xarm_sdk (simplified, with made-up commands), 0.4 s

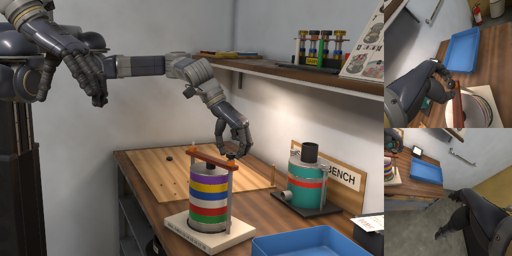R 340 -431 474, 0 0 -100, 100 0 0, 96, tips 15 -12 123, 21 106 124, 4 106 125, -13 107 122, -28 104 102. L 600 -51 274, 0 1 -100, -94 33 1, 32, tips 15 -23 124, 23 -70 125, 6 -70 125, -10 -40 65, -22 -39 58. Base. Camera 683 -1071 589, -18 95 -24, 98 19 2
right.set_servo_cartesian([339.9, -431.0, 473.9, -179.9, -0.1, 89.9])
right.set_gripper_position(850)
right.move_thumb(15.0, -12.1, 123.1)
right.move_index(21.1, 105.7, 124.2)
right.move_middle(4.0, 106.3, 125.3)
right.move_ring(-12.5, 106.7, 121.6)
right.move_little(-28.1, 104.4, 102.2)
left.set_servo_cartesian([600.3, -51.4, 274.2, 179.6, 0.4, -109.2])
left.set_gripper_position(284)
left.move_thumb(14.6, -23.1, 123.7)
left.move_index(23.2, -70.5, 125.1)
left.move_middle(5.9, -70.0, 124.9)
left.move_ring(-9.7, -40.2, 64.9)
left.move_little(-21.6, -38.6, 58.4)
base.move(0.0, 0.0, 0.0)

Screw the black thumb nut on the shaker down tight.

right.set_servo_cartesian([339.7, -431.2, 473.8, -179.9, -0.1, 89.9])
right.move_thumb(14.9, -12.0, 123.1)
left.set_servo_cartesian([601.0, -52.9, 274.1, 180.0, 0.2, -64.6])
left.move_thumb(14.8, -23.7, 123.8)
left.move_index(23.1, -70.6, 125.1)
left.move_middle(5.9, -69.5, 124.9)
left.move_ring(-9.7, -40.3, 66.3)
left.move_little(-21.4, -38.6, 58.8)
